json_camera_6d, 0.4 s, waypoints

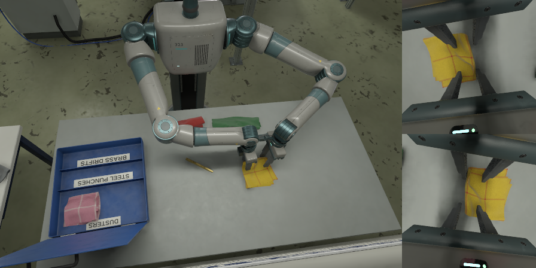R 225 145 1224, 11 53 84, 20 82 -54, 46. L 318 131 1234, -14 57 81, -19 -81 55, 44. Base. Camera 2045, 4 -45 -89
{"right": {"position": [0.225, 0.145, 1.224], "rotation": [0.975, -0.222, 0.016, 0.195, 0.817, -0.542], "gripper": 0.046}, "left": {"position": [0.318, 0.131, 1.234], "rotation": [-0.972, 0.082, -0.221, -0.193, -0.814, 0.547], "gripper": 0.044}, "base": [0.000, 0.000, 0.000]}

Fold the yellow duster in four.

{"right": {"position": [0.225, 0.147, 1.226], "rotation": [0.975, -0.222, 0.017, 0.195, 0.817, -0.542], "gripper": 0.040}, "left": {"position": [0.318, 0.134, 1.237], "rotation": [-0.972, 0.082, -0.222, -0.194, -0.815, 0.547], "gripper": 0.040}, "base": [0.000, 0.000, 0.000]}
